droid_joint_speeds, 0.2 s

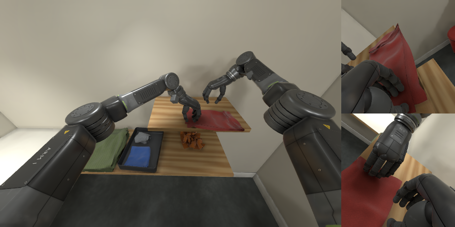R joints 100 20 -84 21 125 -96 -78, 613 -222 408, 0 5 -100, 9 99 5, 29, tips 15 25 124, 21 69 125, 4 69 125, -12 69 121, -27 72 109. L joints 91 5 -79 57 108 -68 -39, 532 -103 347, 1 -3 -100, -4 100 -3, 20, tips 15 -28 125, 21 -65 125, 4 -63 126, -13 -63 122, -28 -66 110. Torso joints 398. Base. Head 0 35. Camera 82 -1 706, 81 0 -58, 0 -100 0

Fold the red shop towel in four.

[0.00, 0.00, 0.00, -0.01, 0.00, 0.00, 0.00, 0.70, 0.000, 0.000, 0.000, 0.000, 0.000, 0.000, 0.000, 0.000, 0.000, 0.000, 0.000, 0.000, 0.000, 0.000, 0.000, -0.02, 0.01, 0.01, 0.01, 0.00, 0.02, -0.01, 0.88, 0.001, -0.018, 0.000, 0.000, 0.019, 0.000, 0.000, 0.024, 0.000, 0.000, 0.023, 0.000, -0.001, 0.029, 0.000, 0.000, 0.000, 0.000, 0.00, 0.00, 0.00]
